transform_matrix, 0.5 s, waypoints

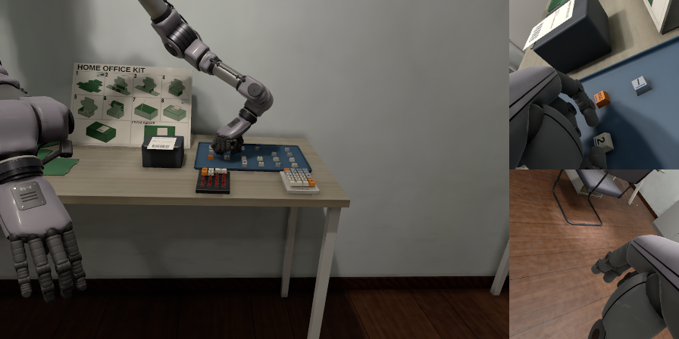R 611 -158 93, 0 0 -100, 100 0 0, 96, tips 15 -12 123, 26 105 124, 5 106 125, -16 106 122, -40 102 103. L 240 508 17, 0 0 -100, 34 94 0, 11, tips 16 -28 108, 22 -65 110, 5 -43 74, -11 -40 66, -27 -38 60. Base. Camera 1139 -298 460, -64 67 -38, 70 71 6
right matrix: 0.000 1.000 0.000 0.611 1.000 0.000 0.000 -0.158 0.000 0.000 -1.000 0.093; gripper: 0.096; thumb: 0.015 -0.012 0.123; index: 0.026 0.105 0.124; middle: 0.005 0.106 0.125; ring: -0.016 0.106 0.122; little: -0.040 0.102 0.103
left matrix: -0.942 0.335 0.000 0.240 0.335 0.942 0.000 0.508 0.000 0.000 -1.000 0.017; gripper: 0.011; thumb: 0.016 -0.028 0.108; index: 0.022 -0.065 0.110; middle: 0.005 -0.043 0.074; ring: -0.011 -0.040 0.066; little: -0.027 -0.038 0.060
base: 0.000 0.000 0.000

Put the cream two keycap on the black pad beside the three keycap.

left matrix: -0.945 0.328 0.000 0.239 0.328 0.945 0.000 0.508 0.001 0.000 -1.000 0.005; gripper: 0.002; thumb: 0.016 -0.034 0.108; index: 0.022 -0.058 0.110
